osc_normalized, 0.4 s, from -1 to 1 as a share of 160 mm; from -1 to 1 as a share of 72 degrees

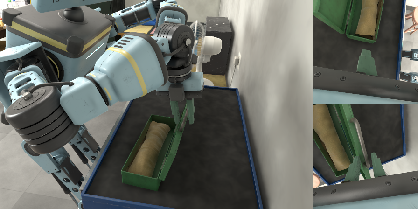R 508 -288 173, 18 -2 -98, 98 -10 18, 27. L 419 -57 121, -4 -50 -87, -100 9 -1, 0. Base. Camera 531 -815 545, -15 83 -53, 98 18 0

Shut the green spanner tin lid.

[-0.025, -0.002, 0.006, 0.001, 0.006, 0.000, 0.77, 0.000, 0.000, 0.000, 0.000, 0.000, 0.000, 0.99, 0.000, 0.000, 0.000]
